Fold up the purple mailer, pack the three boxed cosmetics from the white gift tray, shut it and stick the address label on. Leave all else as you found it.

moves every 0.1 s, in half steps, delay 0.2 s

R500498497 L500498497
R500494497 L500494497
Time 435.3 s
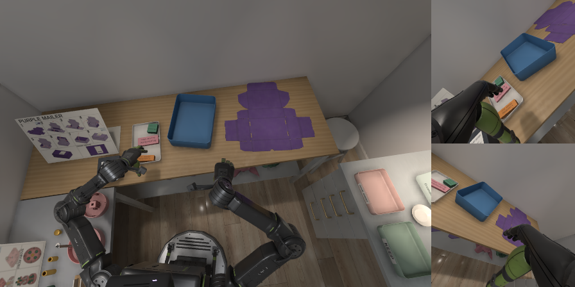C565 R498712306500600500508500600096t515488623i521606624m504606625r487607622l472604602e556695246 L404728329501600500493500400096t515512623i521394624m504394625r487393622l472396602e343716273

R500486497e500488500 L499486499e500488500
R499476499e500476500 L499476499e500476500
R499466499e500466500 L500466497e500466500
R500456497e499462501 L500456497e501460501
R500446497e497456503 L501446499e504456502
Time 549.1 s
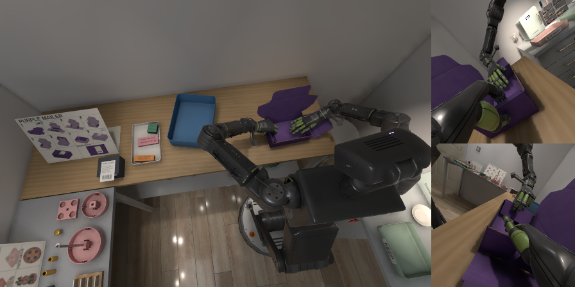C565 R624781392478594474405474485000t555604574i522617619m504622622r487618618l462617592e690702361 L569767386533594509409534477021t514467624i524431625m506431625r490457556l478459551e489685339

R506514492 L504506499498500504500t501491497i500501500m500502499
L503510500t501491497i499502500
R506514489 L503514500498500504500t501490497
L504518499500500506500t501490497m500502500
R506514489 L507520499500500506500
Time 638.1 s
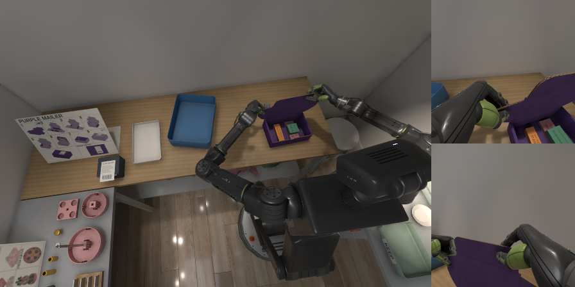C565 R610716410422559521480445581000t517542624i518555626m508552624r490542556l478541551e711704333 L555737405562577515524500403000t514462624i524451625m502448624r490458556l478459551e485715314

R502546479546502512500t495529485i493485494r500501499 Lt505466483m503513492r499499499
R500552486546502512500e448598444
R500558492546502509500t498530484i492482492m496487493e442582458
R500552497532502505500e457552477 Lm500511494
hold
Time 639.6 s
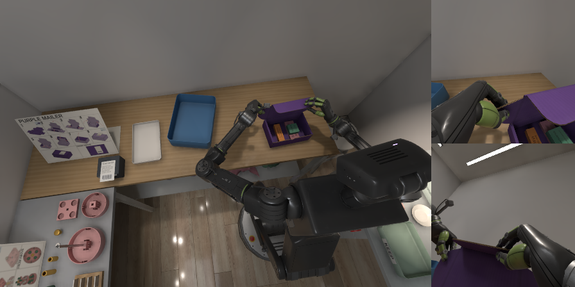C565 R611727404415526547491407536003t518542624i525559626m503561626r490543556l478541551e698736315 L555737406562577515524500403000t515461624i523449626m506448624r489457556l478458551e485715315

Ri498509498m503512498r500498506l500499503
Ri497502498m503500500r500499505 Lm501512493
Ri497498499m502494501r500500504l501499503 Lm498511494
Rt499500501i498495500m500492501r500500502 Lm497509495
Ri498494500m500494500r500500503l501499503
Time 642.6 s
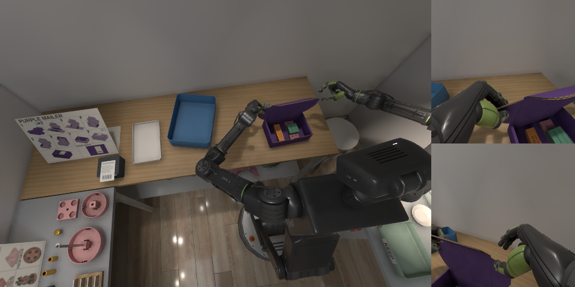C565 R631719414428568509477464590029t515525625i524569625m506569625r490540566l479539560e714666334 L555737406562577515524500403000t514461624i524450625m503448624r489457556l478458551e485715314

R514544536462502483500e440476556 Li494520489m502513493
R496564531461502484500e437500561
R464578509476502492500e456532549
R451568491 Li494520490m501511494
R469534488
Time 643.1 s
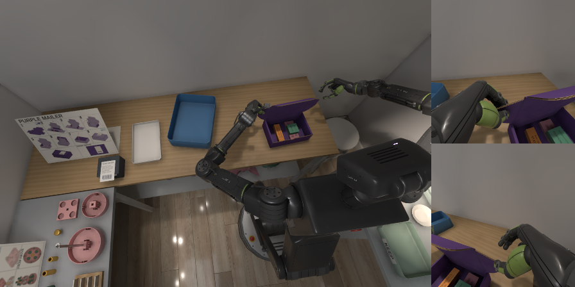C565 R637729423437576486476497597029t515525625i524569625m506569625r490540566l479539560e701658346 L555737406562577515524500403000t514461624i523450625m505448624r489457556l478458551e485715314

Lm499509495
R500496497 Li493521489m497507497
hold
R499500499500500503500t500507500i500495500m500495500 Lt504468484m499509496
R500500497498502510500 L499498501i494520490m499510495
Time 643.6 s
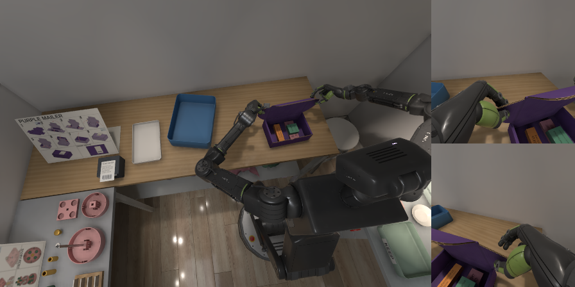C565 R630739422438577484476501597029t515525625i524569625m506569625r490540566l479539560e699663350 L555737406562577515524500403000t515461624i525450626m507448624r489457556l478458551e485715314

R503500494498502515500t500506500i500495500m500494500 L499498501500502500500
R503498494497502517500t500506500i500494500m500494500 L499498501500504500500
R502498496495502515500t500506500i500495500m500494500 L497498500t505469485m498508496
Rt500506500i500494500m500494500
Rt500500499i500494500m500494500
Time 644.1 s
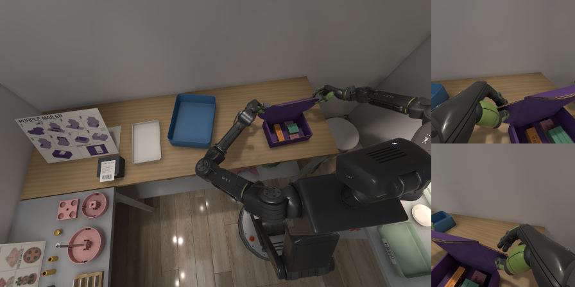C565 R630739421431570484477500597016t515532625i524563626m506562626r490540566l479539560e702668348 L555737406563577514523500403000t514460624i524450626m508448625r489457556l478458551e485714315

Rt500499499i500494500m500494500
R499498493500510500500i500494500m500494500 L502498493499490499500t505470485i494520490m498509495
R501500480494534500500t500504499i500498499m500499499 L506498480494466497500
R500498467490554501500t501513497i499495498m499496497r500500498l500500498 L511498471490446495500
R497496462489562502500t503523491i498491495m499491494r500500497l501500497 L517498468489438494500m499511494e536532515
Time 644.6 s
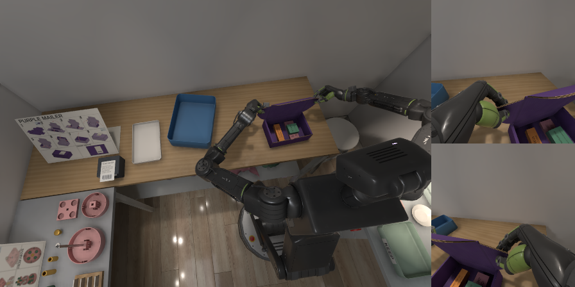C565 R630739421427567485481501598004t515534624i524554626m507553626r490540566l479539560e703670347 L555737406562577515525499403000t515460624i524449626m507447625r489457556l478458551e485715315

R493500463489562502500t504529487i497488494m499485491e518512484 L521496472490436493500
R484502465489560502500m499483490r500500497l501501497e516546491 L525496477492436488500i494518491m500514493
R477504464488560505500t507525488r500500497e506560503 L532498478493436487500
R471504466488560508500r500500497l500500498e485562522 L539498483493436487500
R464504470491550508500i497488495r500500497l500500498e471554533 L543498487496446487500t509473487e558518533
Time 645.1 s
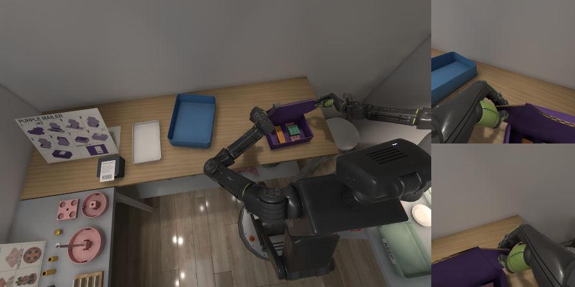C565 R630738414428566521536510593000t511540623i523550624m503555625r490540563l479539557e710670341 L557737400551576541573488432000t512459623i524451625m505445625r489457556l478458551e495724318

R461506476494528505500i496486493m501485492l500500498e471538530 L541500494499470493500t506472487i495515493m496516492e565516529
R461504482t504527488m501487494r500501497l500501498e475524523 L540496499e553516519
R457504483497498503500e478520520 L541498500499500499500e539508516
R455504484e480516519 L534498504500502497500t507470485i493517492m504512493e526498514
R461504487498492504500t502528486i498484493m499486492r499501498l500501499 L527498502
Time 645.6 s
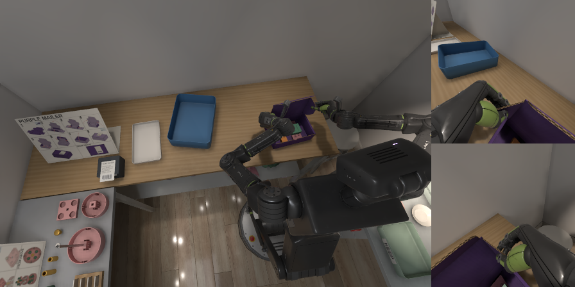C565 R626738410438566544568516572000t516539623i522554625m506553624r490541559l479540553e706681345 L564737398536574556592481465000t512460624i526449626m501447625r489457556l478458551e512729326

hold
R469504490 Li492520491m498514492
hold
R473504492t500518493i498489496m497489496r500501500 L516496499t501480492i494513495m496510495
R486504497t500504499i499497499m499497499r500501500e510512490 L503496497t500495498i496504499m499502499
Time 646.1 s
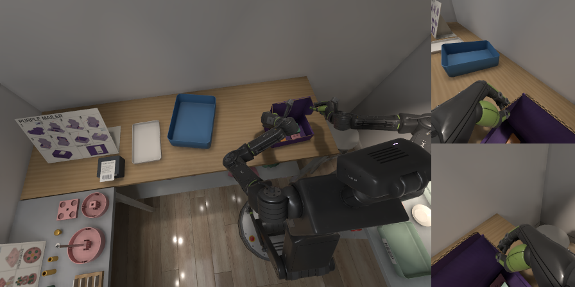C565 R625738409440566546570515570001t519540623i524556626m509556625r490542556l478541552e704683347 L566737398534575557593482468000t516460624i528445627m510446625r489457556l478458551e515729328

R499504501498486504500t500498500i500501500m500501500r500499500e522518480 L489498497500512497500t499501500i498498500m500498500
R511504509500478503500t500497500i500503500m501504500r500499500 L479496501501520501500t500504500i499496500m501496500
R515502513503472500500t500493500i500507500m501509500r500499501l500500501 L473496503503528503500t500506500i499491500m501493500r500501501l500500501
R512496516503466497500t498481501i500516500m501516500r500500502 L477498505503534506500t500519500i499482499m501481499r500502504l500502504
R515490510504468496500i500517499m499518499r500499506l501498505 L477492499503532506500t500518500m499480499l500501503
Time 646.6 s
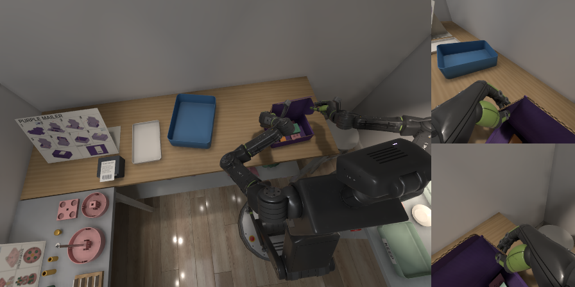C565 R626739410436565540564516575004t518538623i524558626m508557625r490541557l478541552e708685343 L563737398538575555590481462003t516462624i527444627m509443625r489457556l478458551e510729326

R531474498504480499500t498488500m498511500r500499504l500499504 L471472486503520503500i498488499m498487500r500501506l501502505
R544458486503490500500t498495500i500504500l500499502 L467454473501510501500i498495499m497497501l501500503e458474487
R550450481m499500501r500500502l500500502 L464446468r500500504l500500503e461470490
R542458483500496500500 L470452471500502500500i499500500r500501503l500500502
R522476491t500499500i500499500m499499500r500500502 L482474484r500500502
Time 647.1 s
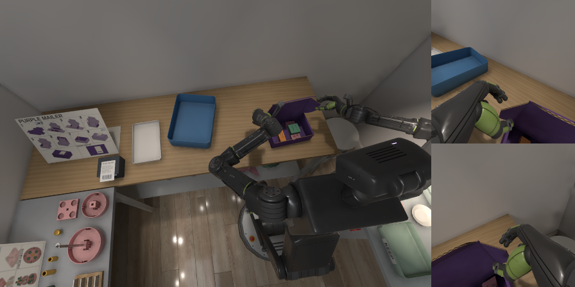C565 R633734411430566528547513588041t516520624i524577625m507576625r490540562l478540556e716681334 L557732396547575547580485442042t515481624i524425626m508423625r490459562l478461556e497724320

Rr500500502l501500502 L493494496r500500502l501500501
Rr500500502 Ll501500501
R499498499r500500502
R500500500500494500500 L497500500501508499500
R501504516504472502500 L492506512509528497500
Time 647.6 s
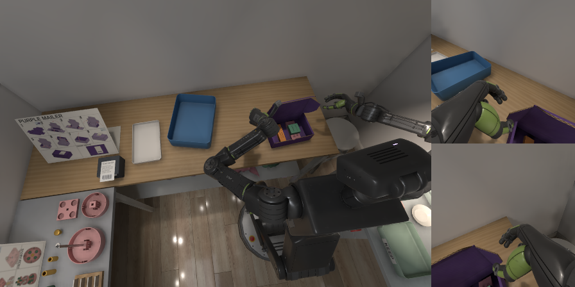C565 R639729409429566526545513588042t515518624i524576625m506575625r490540565l479540559e720678328 L553726393547575546580485442042t515482624i523424626m506424625r490460566l478460559e493721319

R499506528508454503500 L485514522513544496500
R498502527508462503500e487466521 L485510519512536495500e473494465
R499496517507478502500 L490504512509522495500e475492474
R500498508506484500500 L493502507506516497500
R501500507503486500500e487482518 L496502504504514499500
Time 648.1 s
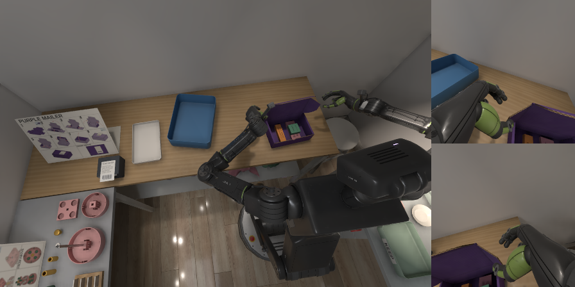C565 R638731412424564510521511597042t515518624i524575625m506575625r490540566l479540559e718675330 L551728396559571538563488424042t515482624i523424626m506424625r490460566l479461559e486720311

R504500510503488500500 L496504504506514497500
R504500510503488500500e492510512 L494502505506514497500
R497502508503486500500e494522511 L496502507504514499500
R496500507504484502500e498540507 L496502507504514499500
R497502511504478502500e496556507 L495506510506522497500e497498497
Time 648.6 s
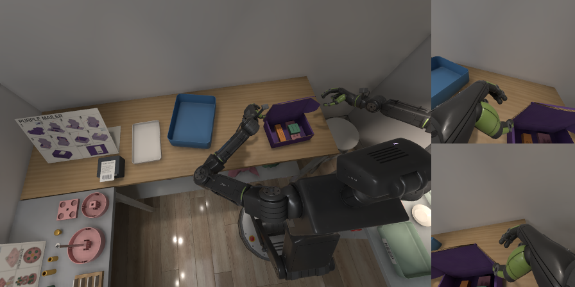C565 R639731415422563501508508599042t515518624i524575625m506575625r490540566l479540559e716672333 L550729398566568532552491415042t515482624i523424626m506424625r490460566l479461559e482718307

R498504518506468500500 L495508515509532495500e489486494
R494506522507460502500 L494512520512538495500
R480508535508462503500 L499512537512534495500
R461514550508470503500e433552563 L511516558510528496500
R456516535504482502500e443548545 L524518549506518497500
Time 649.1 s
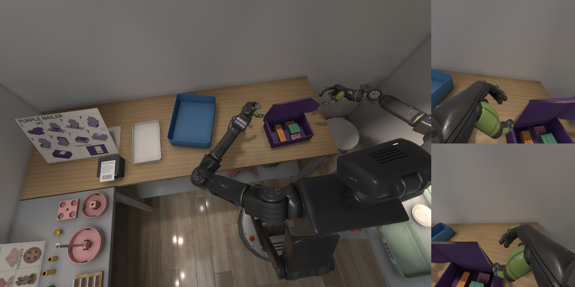C565 R638733419423562484482504598042t515518624i524575625m506575625r490540566l479540559e712685338 L550731402574564519529496404042t515482624i523424626m506424625r490460566l479461559e480715306

R465512503 L529512514504508499500
R480502478 L529502484
R486498467 L528498471
R486498467 L525496474
R481498471 L528500480
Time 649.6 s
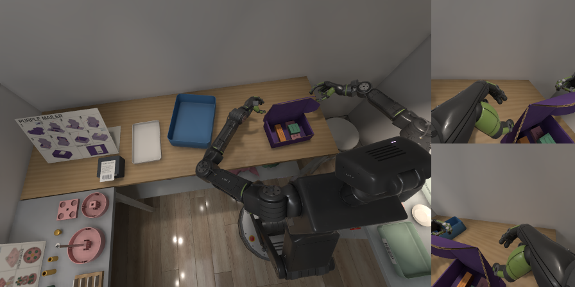C565 R629737425426562474468501595042t515518624i524575625m506575625r490540566l479540559e703694346 L555735410578561512514500401042t515482624i523424626m506424625r490460566l479461559e485717313

R478498477 L532500487
R474498481 L533498491t500501501
R471498481 L534496496
R469498485 L533498500
R476496489 L525498501t500501500
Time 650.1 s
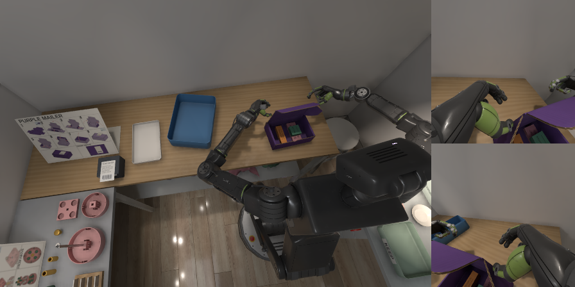C565 R624737418426562475468500595042t515518624i524575625m506575625r490540566l479540559e706693343 L563735405578562512515500401041t515481624i523424626m506424625r490460566l479461559e487719313

hold
hold
R499498499
hold
hold
hold
